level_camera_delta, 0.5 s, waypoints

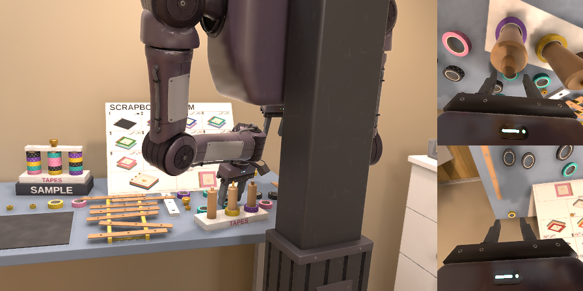R 189 269 1372, -11 91 41, -97 0 -25, 42. L 49 441 1190, -17 97 19, -74 0 -67, 57. Base. Camera 472, 1 23 97, 100 -4 0

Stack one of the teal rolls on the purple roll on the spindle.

R500500500 L501514500500500500500 B500500500
